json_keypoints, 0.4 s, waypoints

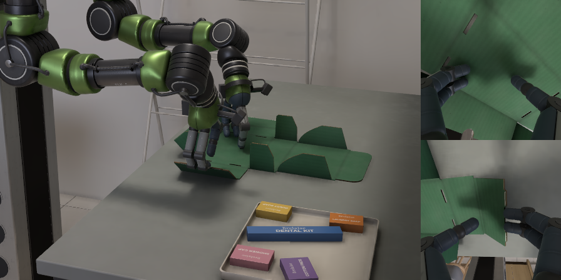R 411 -172 41, 1 12 -99, -13 -98 -12, 35, tips 0 -26 129, 12 26 131, -12 26 130. L 430 50 14, 2 -2 -100, 45 -89 3, 64, tips 0 40 139, 12 -39 140, -12 -43 140. Base. Camera 702 -1410 558, -21 91 -35, 97 23 2
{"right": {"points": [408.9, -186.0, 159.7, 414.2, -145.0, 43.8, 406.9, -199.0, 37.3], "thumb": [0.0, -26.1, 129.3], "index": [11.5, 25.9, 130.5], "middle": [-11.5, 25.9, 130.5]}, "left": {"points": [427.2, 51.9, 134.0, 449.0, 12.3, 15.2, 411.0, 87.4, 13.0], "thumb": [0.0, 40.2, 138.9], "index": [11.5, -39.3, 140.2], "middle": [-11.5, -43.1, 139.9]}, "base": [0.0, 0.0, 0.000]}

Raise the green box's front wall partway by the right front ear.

{"right": {"points": [403.6, -208.8, 125.9, 410.6, -166.3, 11.4, 404.3, -213.3, 3.6], "thumb": [0.0, -26.2, 129.2], "index": [11.5, 19.0, 128.7], "middle": [-11.5, 19.3, 127.8]}, "left": {"points": [424.8, 55.4, 123.2, 446.9, 12.5, 5.4, 409.1, 88.9, 1.4], "thumb": [0.0, 39.8, 138.9], "index": [11.5, -41.5, 141.2], "middle": [-11.5, -41.5, 142.9]}, "base": [0.1, -0.2, 0.000]}
